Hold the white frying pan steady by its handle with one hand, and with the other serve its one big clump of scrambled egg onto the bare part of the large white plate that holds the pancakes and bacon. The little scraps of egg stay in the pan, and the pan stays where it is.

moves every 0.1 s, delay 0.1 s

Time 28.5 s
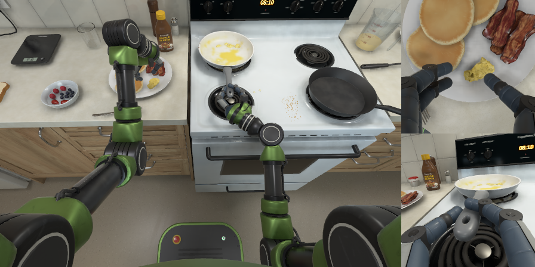C559 R534636378479502598598500521011t500485644i512504645m488520646e562658243 L455633398474593525585510551043t500530645i512471647m488471647e453634308

L500476487
hold
hold
L500497498
hold
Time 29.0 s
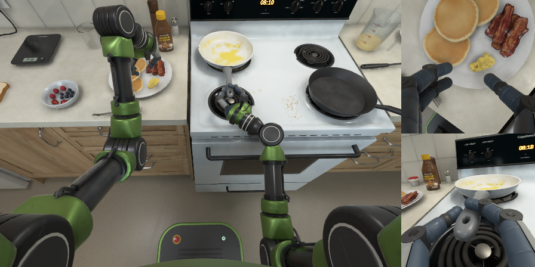C559 R534636378479502598598500521011t500485644i512504645m488520646e562658243 L455624394474593524585510551043t500530645i512471647m488471647e453631310

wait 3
Rt500506498m500489496
Rt500502499i500501500m500496499
Rt500499500m500501500
Rt500498500i500503500m500502500
Rt500497500i500504500m500503500
Rt500496500i500506501m500504500
Rt500488501i500524501m500513500
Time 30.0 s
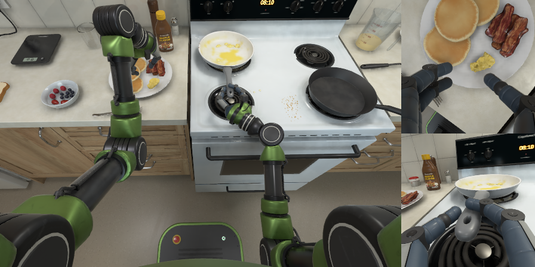C559 R534636378479502598598500521016t500482645i512505645m488524646e562658243 L455624394474593524585510551043t500530645i512471647m488471647e453631310

Rt500484501i500533501m500519500
Ri500534499m500519499
Ri500526498m500506500
R500498498i500505500m500496500
R499496493i500493501m500492500
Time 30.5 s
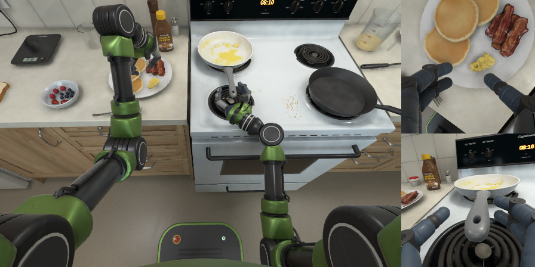C559 R534636378479502598598500521061t500466646i512544645m488542646e562658243 L455624393474593524585510551043t500530645i512471647m488471647e453631310

R499494487m500493500
R498489479i500493501
R498483473
R498476470
R498472471m500498500
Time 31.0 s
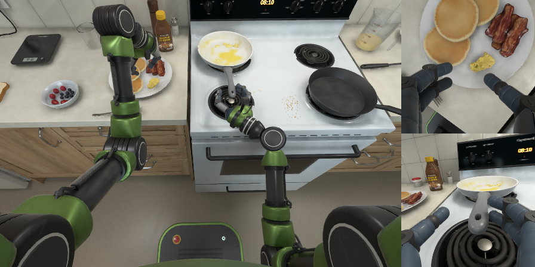C559 R533632370479502598598500521052t500465646i512534647m488535646e562658237 L455624393474593524585510551043t500530645i512471647m488471647e453631310

R499473477
R499477483m500499500
R500485490
hold
hold
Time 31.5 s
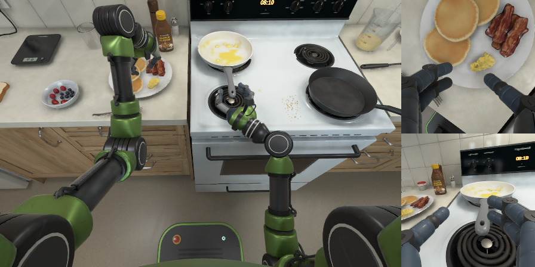C559 R533624364479502598598500521052t500465646i512534647m488534646e562658234 L455624394474593524585510551043t500530645i512471647m488471647e453631310

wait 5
R501499499
hold
hold
hold
hold
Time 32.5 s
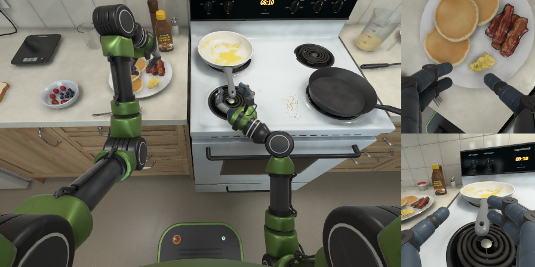C559 R533624364479502598598500521052t500465646i512534647m488534646e562658234 L455624394474593524585510551043t500530645i512471647m488471647e453631310

hold
hold
hold
hold
R500500499
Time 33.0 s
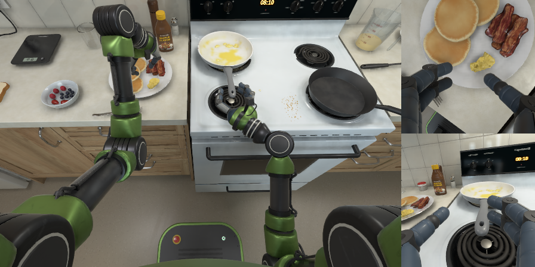C559 R533624364479502598598500521052t500465646i512534647m488534646e562658234 L455624394474593524585510551043t500530645i512471647m488471647e453631310

done
